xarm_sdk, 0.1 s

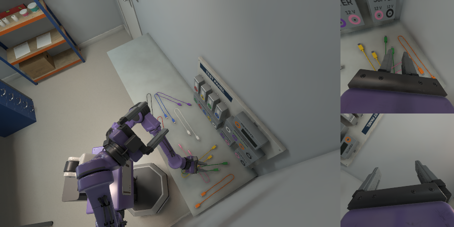R 406 61 785, 71 69 -16, -43 60 68, 94. L 585 1 143, 79 -17 -59, -21 -98 0, 28. Base. Camera 484 -160 1235, -5 46 -89, 99 -11 -12
right.set_servo_cartesian([406.1, 61.5, 785.2, 103.4, 46.0, 144.0])
right.set_gripper_position(850)
left.set_servo_cartesian([584.7, 1.3, 142.5, 179.7, -53.8, -11.9])
left.set_gripper_position(255)
base.move(0.0, 0.0, 0.0)

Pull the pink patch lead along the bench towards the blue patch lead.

right.set_servo_cartesian([406.5, 61.5, 785.1, 103.4, 46.0, 144.0])
left.set_servo_cartesian([575.0, -52.2, 105.2, 179.8, -48.8, 2.4])
